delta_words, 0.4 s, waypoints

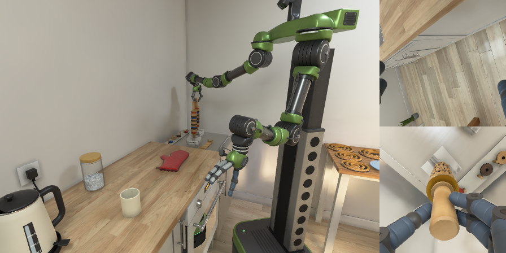R 66 305 1949, -2 100 0, -90 -2 -43, 16, tips 0 -18 144, 12 15 145, -12 15 146. L 111 418 652, -54 74 -40, 59 68 44, 126, tips 0 75 145, 12 -74 147, -12 -74 147. Base. Camera 1513, 0 28 96, 100 1 0

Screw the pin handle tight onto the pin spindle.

R right 1 away 1 ccw 17 tipright 1 open 6t500497500i500503500m500503500 L left 1 up 1 away 2 tipaway 0 B500500500
